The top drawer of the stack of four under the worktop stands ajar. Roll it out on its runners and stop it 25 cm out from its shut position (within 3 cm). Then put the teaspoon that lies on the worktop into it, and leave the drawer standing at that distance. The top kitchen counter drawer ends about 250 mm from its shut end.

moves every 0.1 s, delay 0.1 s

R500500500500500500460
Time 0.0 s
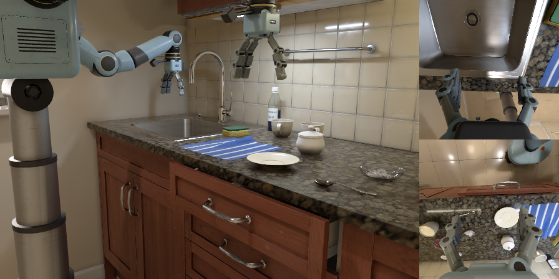C511 R527506458500600500439500580104e478416404 L459527640500600501561501421104e399496593

R499507498500496499460
R499519495501490499460
R498534493502483498460 L499499499
R497545492503478496460
R494547493503476495460
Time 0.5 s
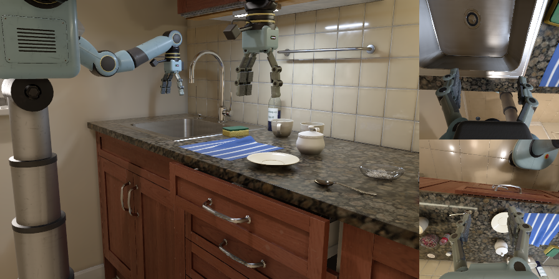C511 R526520456503600503423501563059e478429398 L459527640500600501561501421104e399496593

R492545496503477495473
R490542499503477494500
R489540502503478493500
R488539504504479493500
R486538504503478492500e485537490
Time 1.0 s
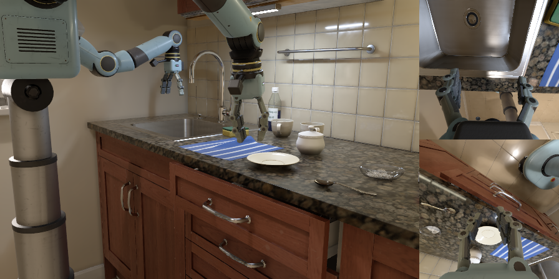C511 R521543455511599512404508526032e473453389 L459527640500600501561501421104e399496593

R484538507503477491500e476554487
R481539511503477489500
R478539514503475486500
R474538517502474484500
R472534520500474482500
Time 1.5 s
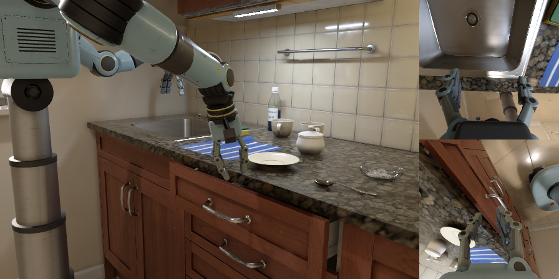C511 R512563460523595523405527486032e460478385 L459527639500600501561501421104e399496593

R471528522499475480500
R475527521498479480500
R480530519497483482500
R489530515498488488500
R498526509
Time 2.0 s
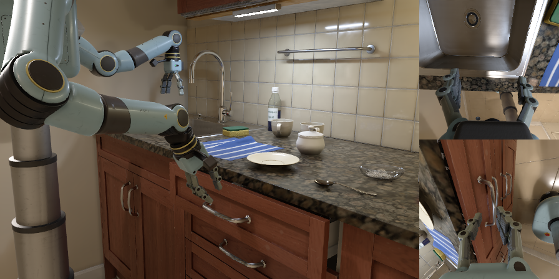C511 R498581472543584533433554449032e424513394 L459527640500600501561500421104e399496593

R502517503
R502507500
hold
hold
hold
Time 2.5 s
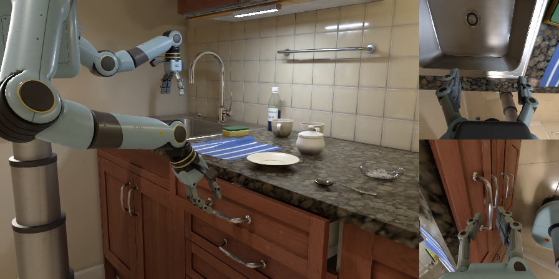C511 R499586473543584533433554449032e422516398 L459527640500600501561501421104e399496593

hold
R501509504
R503517508
R505520510
R507519509
R508517508
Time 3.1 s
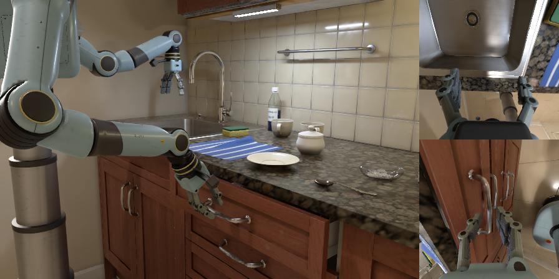C511 R501593476543584533433554449032e420523407 L459527640500600501561501421104e399496593

R507514506
R504508503
hold
hold
R499500500500500500468
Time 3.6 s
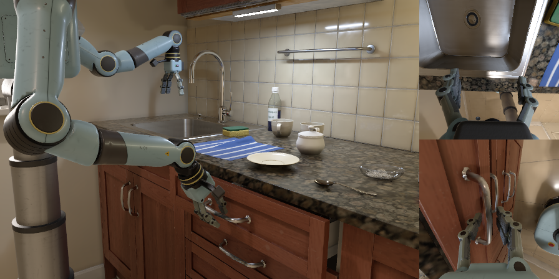C511 R503598478543584533433554449032e421525411 L459527640500600501561501421104e399496593

hold
R500499500
hold
hold
hold
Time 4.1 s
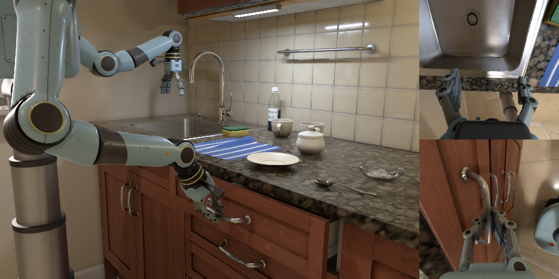C511 R503598478543584533433554449004e421525411 L459527640500600501561501421104e399496593

hold
hold
R499499499
R494498495
R488498490
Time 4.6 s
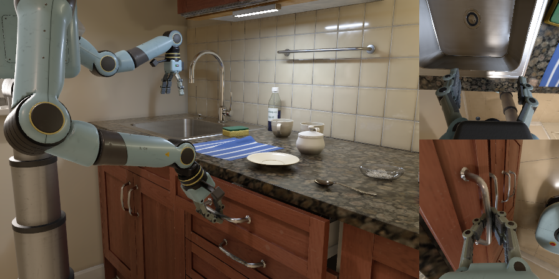C511 R503599478543584534432554450003e420525411 L459528640500600501561501421104e399496593

R479498484
R473497479
R469497475
R467497474
R466498473 L499499500
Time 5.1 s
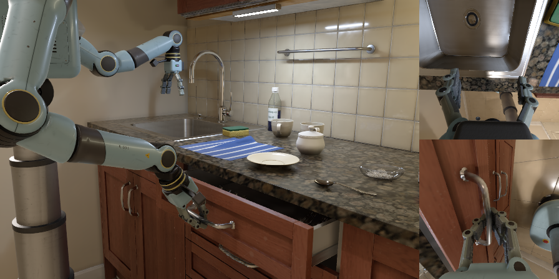C511 R491599469543584534432554451002e414519402 L459528640500600501561500421104e399496593

R466498473
R466498473
R467498474498498499500
R470498476
R474497479
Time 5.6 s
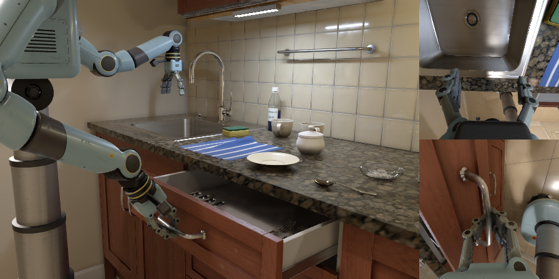C511 R472599454543584533433555450002e403505388 L459527640500600501561500421104e399496593

R480497483
R486497488
R493497494
R497497497
hold
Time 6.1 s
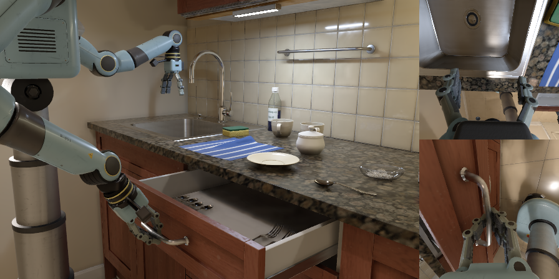C511 R466599449543584533433554450002e400500385 L459527640500600501561501421104e399496593

hold
R499499500500500500500
hold
hold
hold
R499499500500499500526
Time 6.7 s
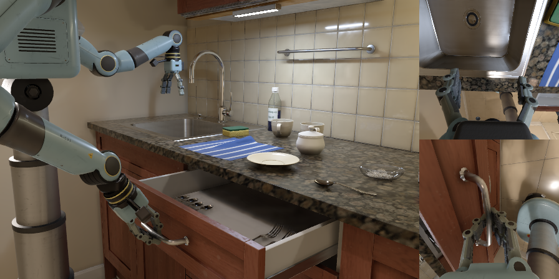C511 R466599449543584533432554451001e400500385 L459527640500600501561501421104e399496593

hold
hold
hold
hold
hold
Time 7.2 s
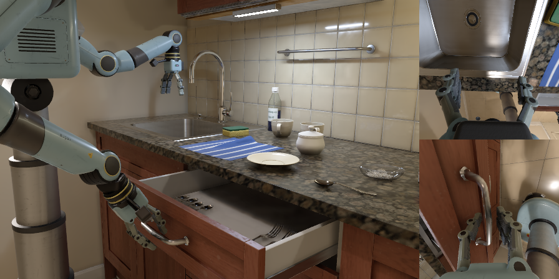C511 R466599449543584534433555450032e400500385 L459527640500600501561501421104e399496593

R498496498499499499500
R494485494498499499500
R491474491497500499500
R493468492493502499500
R497466496488504498500
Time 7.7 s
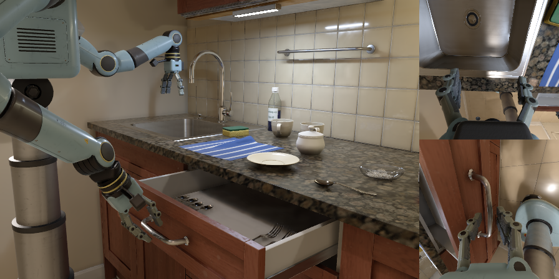C511 R463591447543585530433553448032e402494380 L459527640500600501561501421104e399496593

R502465499484505498500
R508465500483506498512
R519465500483505498500
R531468500485503500500
R543476500489500501500
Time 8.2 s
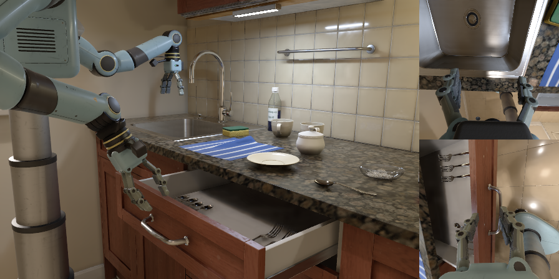C511 R468572446547588502430539440044e406493379 L459527640500600501561500421104e399496593

R550484500493499502500
R552487501495498503500
R552486501495498503500
R552486501495498502500
R551486501495497502500
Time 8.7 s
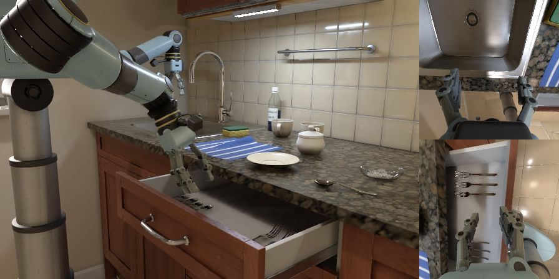C511 R496564446543590492430527434044e442487380 L459527640500600501561501421104e399496593

R551486501496497502500
R552486500496497502500
R552487501496497502500
R551487501495498502500
R551487501495498501500
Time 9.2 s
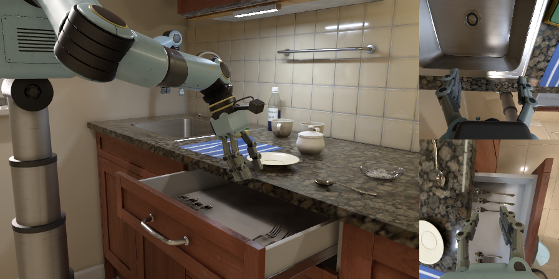C511 R524557446538591487432518429044e456491389 L459527640500600501561501421104e399496593

R552487501495497501500
R552488501495497502500
R552491501495498502500
R552497502495498501500
R552504502495497501500
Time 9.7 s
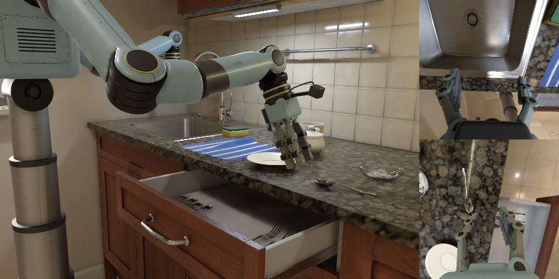C511 R555551446534592480435507424044e469507416 L459527640500600501561501421104e399496593

R549511501495497501500
R543515501495498501500
R532515501496499500500
R520511501497499499500
R508506501498499499500
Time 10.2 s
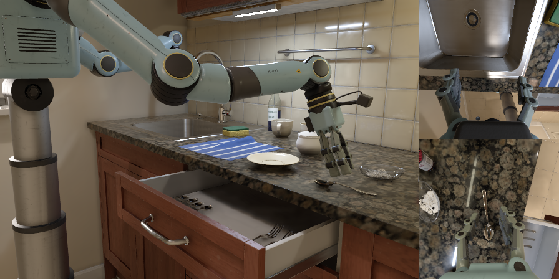C511 R576557447531592475437500422044e481504439 L459528640500600501561501421104e399496593

hold
hold
hold
hold
hold
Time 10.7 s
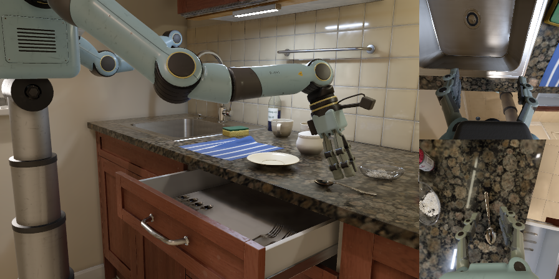C511 R576558447532591475438500422044e481504440 L459527640500600501561501421104e399496593

R499502500500499500500
R499504501500498500500
R499505501500498500500
R499505501500498500500
R500505501500498500500
R500505501500498500500
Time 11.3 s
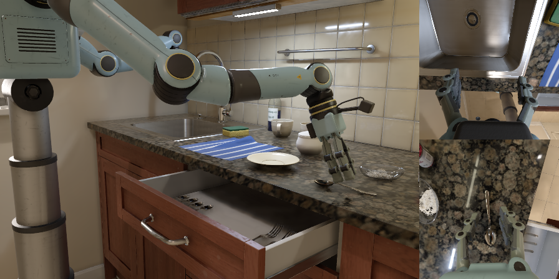C511 R576560447532591476440500420044e481505440 L459527640500600501561501421104e399496593

R499505501500498500500
R499505500
R500505500
R500505500
R499505500
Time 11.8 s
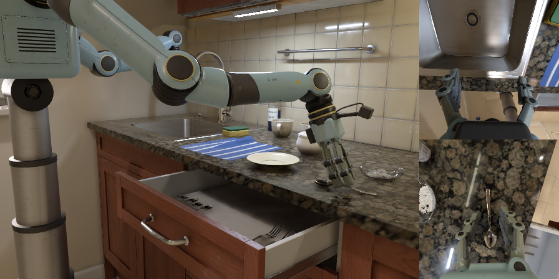C511 R576563448533591476442500418044e480505441 L459527640500600501561501421104e399496593

R499505500
R500505500
R500505500
R500500500
hold
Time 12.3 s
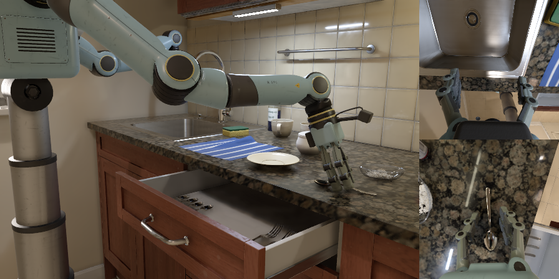C511 R576565448533591476442499418044e481505442 L459527640500600501561500421104e399496593

hold
hold
hold
hold
R500500499500500500460
R500500499500500500460
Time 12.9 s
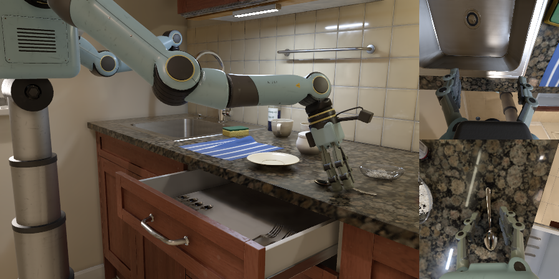C511 R576565448533591476442499418043e481505442 L459527640500600501561501421104e399496593

R500500500500500499460
R500500501501500499464
hold
R500499500500500500500
hold
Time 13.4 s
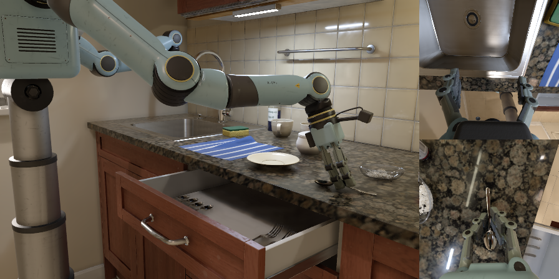C511 R576565448533591477442500418006e480505441 L459527640500600501561501421104e399496593

hold
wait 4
R499499499
hold
hold
hold
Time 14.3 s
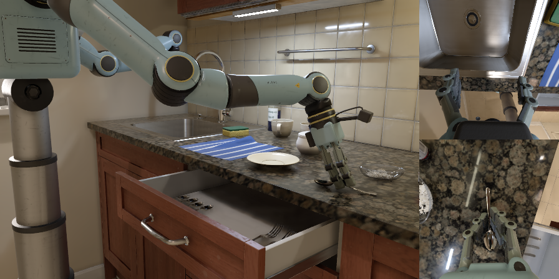C511 R576565448533591476442500418005e480505441 L459527640500600501561501421104e399496593

R499488500
R498476500
R491470501500498500500
R481471505500497500500
R465481509500495501500
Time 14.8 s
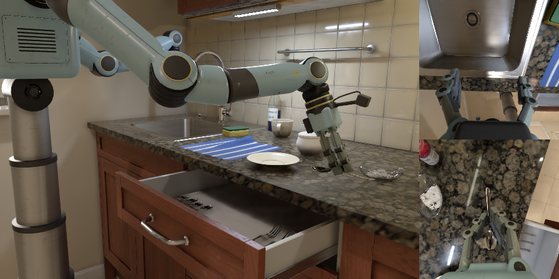C511 R573555448534591477444500417005e479506437 L459527640500600501561500421104e399496593

R453493512500493501500
R447501514500492501500
R446504515500492501500
R447504515500492501500
R447504514501492501500
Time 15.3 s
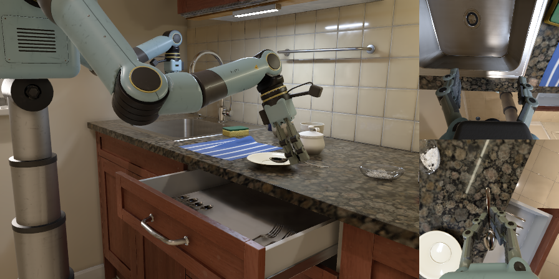C511 R545553457538591482457500410005e463513418 L459527640500600501561500421104e399496593

R447504514501492502500
R447503515500491502500
R447503515500492501500
R447504515500492501500
R449509514500492501500
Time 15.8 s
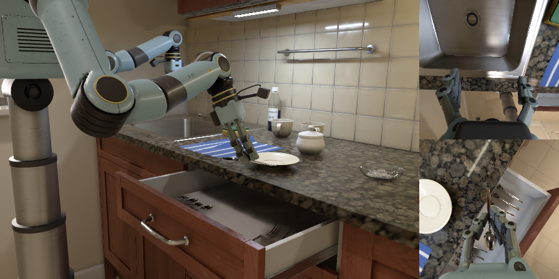C511 R517554465540591488471500404005e447517410 L459527640500600501561500421104e399496593

R454515513500493501500
R468527509500495501500
R483537505
R493544502
R498545501
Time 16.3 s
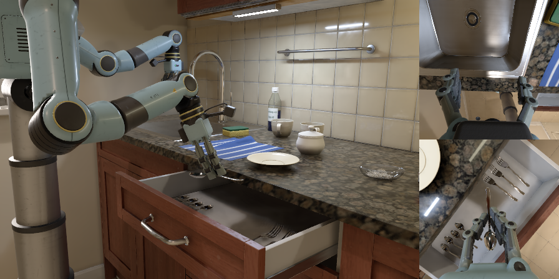C511 R503568469539591491478499402005e430526414 L459527640500600501561501421104e399496593

R500544500
R500543500
R500539500
R500534500
R500528500
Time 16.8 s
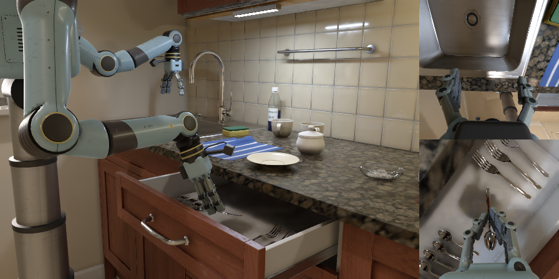C511 R502591469539592491478499402005e421530422 L459527640500600501561501421104e399496593

R500523500
R500513500
hold
hold
hold
hold
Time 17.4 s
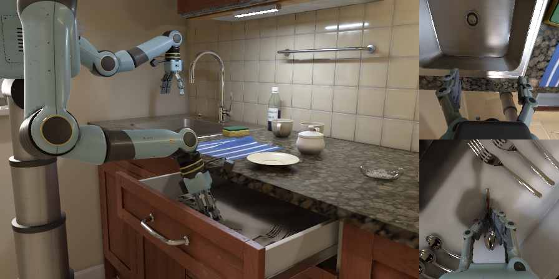C511 R502599469539591491479500402005e419532426 L459527640500600501561501421104e399496593

R500502500
R500504500
R500505500
R500505500
R500505500
R500500500
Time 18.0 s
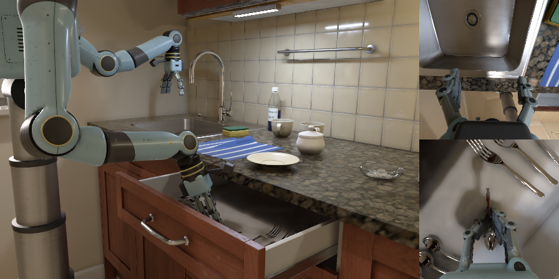C511 R502601469539591491479500402005e419532426 L459527640500600501561500421104e399496593

hold
R500500499
hold
hold
hold
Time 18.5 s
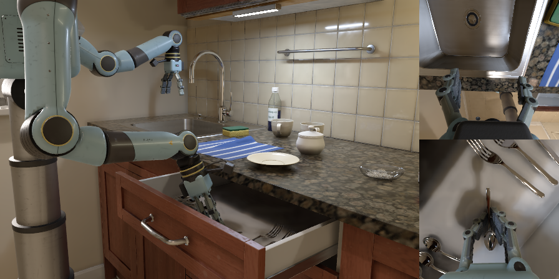C511 R502601469539591491479500402005e419532426 L459527640500600501561501421104e399496593

R500500500500500500526
R500498500
R499489500501500499500
R499478500
R500467500
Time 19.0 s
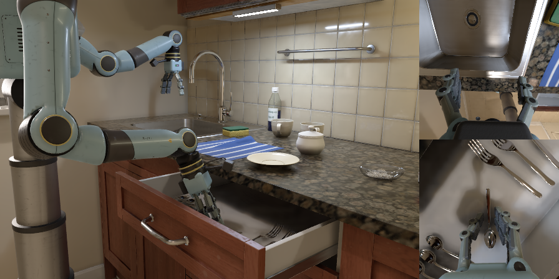C511 R502596469540591492478501402032e419531424 L459527640500600501561501421104e399496593

R500459499
R500455499
R500454500
R500454500
R500454499
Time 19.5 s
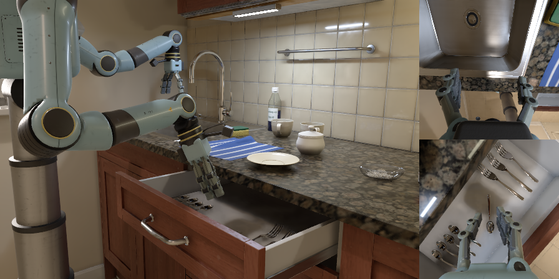C511 R502575469541591492478501402032e423528417 L459527640500600501561501421104e399496593

R500456499
R500460500499499501500
R500468500
R500477500
R501488500
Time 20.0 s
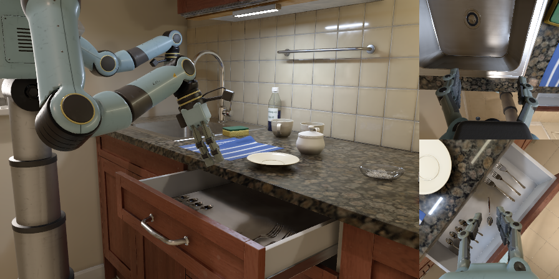C511 R502554469540591492479500402032e436522410 L459527640500600501561501421104e399496593

R500496500
R500499499
hold
hold
hold
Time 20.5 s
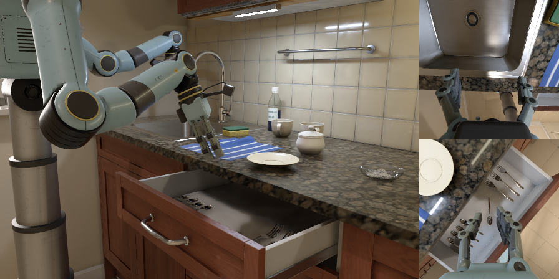C511 R502553469540591492479500402032e437521410 L459527640500600501561501421104e399496593

hold
hold
hold
hold
hold
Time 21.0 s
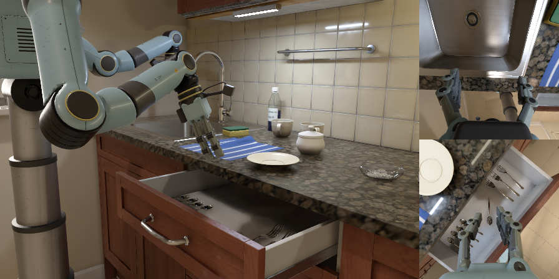C511 R502553469540591492479500402032e437521410 L459527640500600501561501421104e399496593

hold
hold
hold
hold
hold
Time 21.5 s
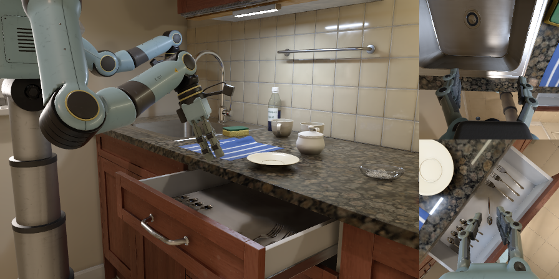C511 R502553469540591492479500402032e437521410 L459527640500600501561501421104e399496593

done
